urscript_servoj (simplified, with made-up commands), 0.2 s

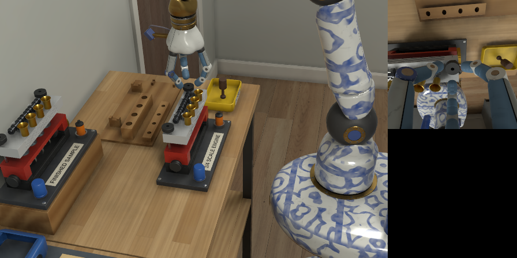R joints -9 8 -19 96 2 76 113, 461 -56 161, 0 -1 -100, -55 -84 1, 34, tips 0 -25 147, 21 13 147, -22 12 147. Torso joints 429. Base. Camera 105 1057 872, 24 -77 -60, -96 -26 -5
servoj([-0.1612, 0.1472, -0.3336, 1.6799, 0.0436, 1.3237, 1.9678])
rq_move(194)
set_thumb([0.000, -0.025, 0.147])
set_index([0.021, 0.013, 0.147])
set_middle([-0.022, 0.012, 0.147])
set_torso([0.429])
set_base([0.000, 0.000, 0.0000])

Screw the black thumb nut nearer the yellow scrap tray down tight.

servoj([-0.1416, 0.1485, -0.3110, 1.6939, 0.0407, 1.3062, 1.7090])
rq_move(193)
set_middle([-0.022, 0.013, 0.146])
